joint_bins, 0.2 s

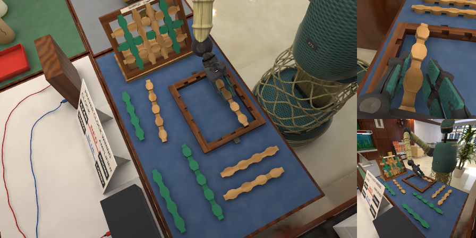R joints 135 27 24 121 31 -29 73, 599 -15 61, -10 76 -64, 97 -6 -23, 33. Torso joints 473. Camera 978 395 1036, -13 -39 -91, -88 47 -7

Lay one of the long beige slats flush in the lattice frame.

126 128 130 128 129 130 127 1 128
